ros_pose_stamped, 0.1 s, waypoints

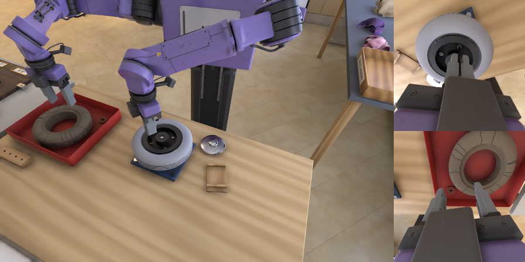R 430 -420 171, 0 0 -100, 0 -100 0, 56. L 463 -110 144, 0 0 -100, -72 -70 0, 8. Base. Camera 888 120 637, -67 -13 -73, -21 98 2
right_pose: {position: {x: 0.4305, y: -0.4201, z: 0.1714}, orientation: {x: -1.000, y: -0.001, z: -0.002, w: 0.000}}
right_gripper: {position: 0.0565}
left_pose: {position: {x: 0.4626, y: -0.1098, z: 0.1435}, orientation: {x: 0.921, y: -0.390, z: 0.000, w: 0.001}}
left_gripper: {position: 0.0081}
base: {forward: 0.0000, left: 0.0000, turn_left: 0.000}

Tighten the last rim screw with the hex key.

right_pose: {position: {x: 0.4302, y: -0.4199, z: 0.1713}, orientation: {x: -1.000, y: -0.008, z: -0.001, w: 0.000}}
left_pose: {position: {x: 0.4669, y: -0.1080, z: 0.1434}, orientation: {x: 0.645, y: -0.764, z: -0.001, w: 0.001}}
left_gripper: {position: 0.0000}
